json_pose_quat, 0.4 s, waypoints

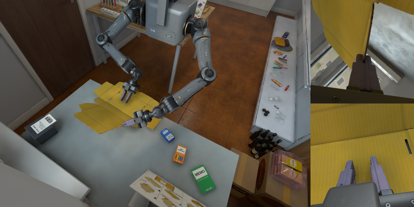R 549 -23 793, 78 -3 -63, -4 -100 0, 30. L 746 141 888, 62 -70 -35, 43 68 -59, 2. Base. Camera 1094 488 1705, -55 -27 -79, -50 86 6
{"right": {"position": [0.549, -0.023, 0.793], "rotation": [0.007, 0.902, -0.016, 0.431], "gripper": 0.030}, "left": {"position": [0.746, 0.141, 0.888], "rotation": [0.411, 0.064, 0.820, -0.393], "gripper": 0.002}, "base": [0.000, 0.000, 0.000]}

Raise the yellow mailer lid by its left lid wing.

{"right": {"position": [0.547, -0.023, 0.784], "rotation": [0.007, 0.906, -0.013, 0.423]}, "left": {"position": [0.707, 0.146, 0.914], "rotation": [0.453, 0.137, 0.813, -0.340], "gripper": 0.005}}
